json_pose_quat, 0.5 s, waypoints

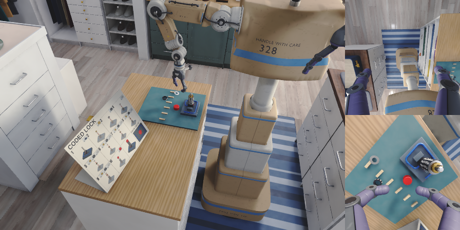R -14 -476 135, 2 2 -100, 74 67 3, 48, tips 0 -33 130, 0 32 131. L 396 82 616, 1 0 -100, 0 -100 0, 126, tips 0 75 146, 0 -74 147. Base. Camera 1119 -258 1062, -69 -16 -70, -22 98 -1
{"right": {"position": [-0.014, -0.476, 0.135], "rotation": [0.002, 0.406, 0.914, 0.015], "gripper": 0.048, "thumb": [0.000, -0.033, 0.130], "index": [0.000, 0.032, 0.131]}, "left": {"position": [0.396, 0.082, 0.616], "rotation": [0.000, 1.000, -0.001, 0.006], "gripper": 0.126, "thumb": [0.000, 0.075, 0.146], "index": [0.000, -0.074, 0.147]}, "base": [0.000, 0.000, 0.000]}

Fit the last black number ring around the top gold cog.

{"right": {"position": [-0.047, -0.561, 0.065], "rotation": [0.001, 0.088, 0.996, 0.001], "gripper": 0.049, "thumb": [0.000, -0.033, 0.131], "index": [0.000, 0.033, 0.131]}, "left": {"rotation": [-0.001, 1.000, -0.001, -0.001]}, "base": [0.000, 0.000, 0.001]}
